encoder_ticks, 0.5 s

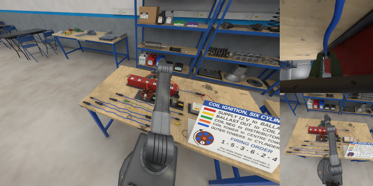R joints -11 78 21 54 93 77, 739 277 48, -30 76 -58, -93 -36 1, 13. Torso joints 453. Base. Head 22 44. Camera -90 31 659, 66 26 -70, 37 -93 0
1922,2930,2290,2660,3106,2929,13,453,0,0,2048,2294,2551

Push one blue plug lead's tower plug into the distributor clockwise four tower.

1916,2854,2348,2630,3082,2959,0,453,0,0,2048,2293,2551
